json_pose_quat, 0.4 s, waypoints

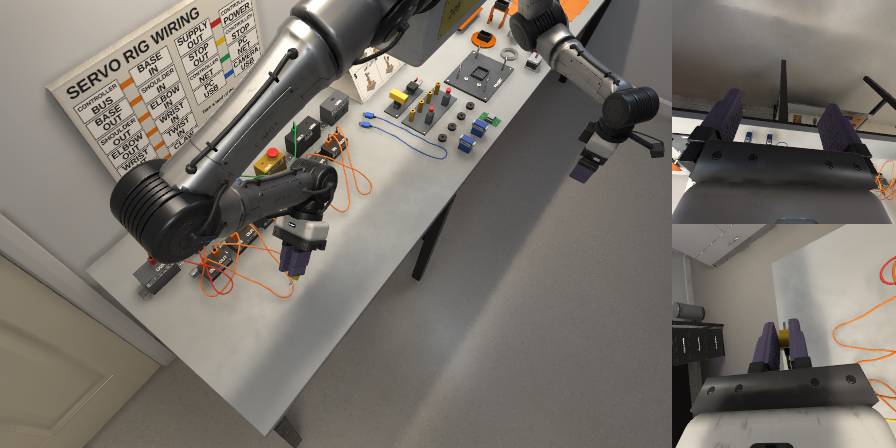R 46 -452 986, 25 -71 -66, -93 -1 -36, 15. L 402 198 944, 0 0 -100, 0 -100 0, 94. Base. Camera 339 -688 1760, -32 40 -86, 79 61 0
{"right": {"position": [0.046, -0.452, 0.986], "rotation": [0.148, 0.595, -0.689, 0.385], "gripper": 0.015}, "left": {"position": [0.402, 0.198, 0.944], "rotation": [0.000, 1.000, 0.000, 0.000], "gripper": 0.094}, "base": [0.000, 0.000, 0.000]}

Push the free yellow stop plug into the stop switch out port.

{"right": {"position": [-0.064, -0.379, 0.996], "rotation": [0.090, 0.452, -0.837, 0.295], "gripper": 0.000}, "left": {"position": [0.403, 0.198, 0.944]}}
